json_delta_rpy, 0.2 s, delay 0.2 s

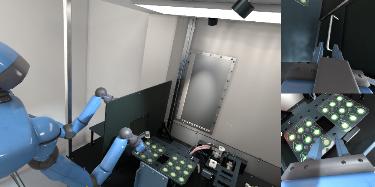R 618 -406 1019, 61 -42 -67, -57 -82 0, 40. L 674 -138 1170, 63 -43 -65, 0 -84 55, 30. Camera -189 -807 1731, 79 51 -35, 58 -80 13

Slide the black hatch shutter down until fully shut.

{"done": true}
